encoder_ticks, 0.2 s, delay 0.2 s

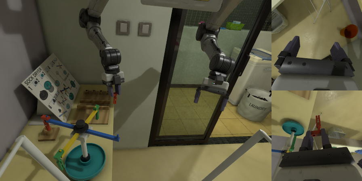R joints -34 39 -28 124 12 -62 -3, 156 -231 222, 17 15 -97, -72 69 -2, 27. L joints -46 -6 0 131 7 -56 146, 196 198 274, 48 -12 -87, -42 -90 -11, 94. Torso joints 758. Base. Camera 777 -31 645, -84 -13 -53, -20 98 8
1665,2495,1729,3458,2186,1338,2009,27,1520,1984,2051,3539,2123,1409,3710,94,758,0,0,2048

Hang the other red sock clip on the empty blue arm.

1771,2321,1739,3447,2104,1186,2120,18,1520,1984,2051,3539,2124,1409,3710,94,758,0,0,2048
